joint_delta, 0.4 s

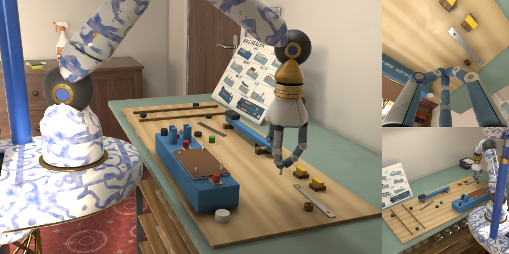R joints 18 31 -11 96 7 54 50, 496 -217 104, 0 0 -100, 15 -99 0, 2, tips 0 -9 147, 8 5 147, -7 4 147. Torso joints 526. Base. Camera 13 -951 470, 32 89 -32, 94 -33 2

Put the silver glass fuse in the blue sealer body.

R397333513686461481574498t500505498i494496496m507496496 B500500500
